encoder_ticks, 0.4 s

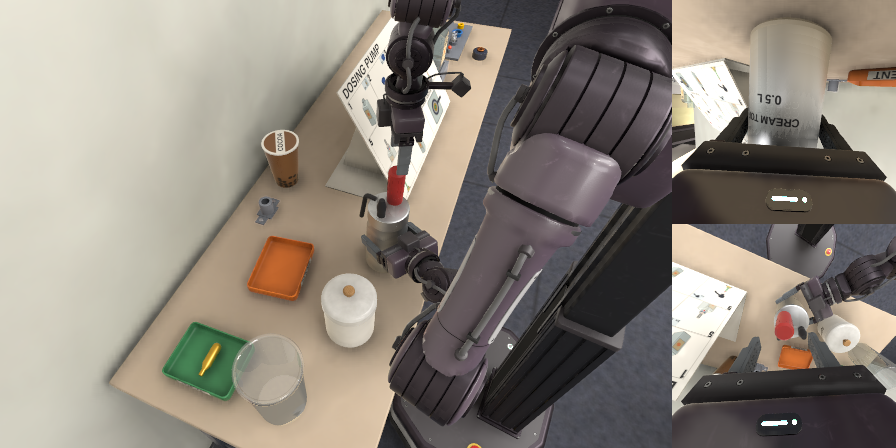R joints 104 8 -105 117 -72 6 165, 317 25 316, 0 0 -100, -54 84 0, 68. L joints 8 37 -99 89 60 0 36, 325 44 96, 83 -50 -27, 51 86 0, 89. Torso joints 945. Base. Camera 105 589 853, 34 -53 -78, -87 -50 -4
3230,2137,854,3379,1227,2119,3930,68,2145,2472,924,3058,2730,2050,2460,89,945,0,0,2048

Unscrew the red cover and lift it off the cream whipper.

3177,2120,802,3348,1258,2056,3909,68,2145,2471,924,3056,2729,2050,2461,79,945,0,0,2048
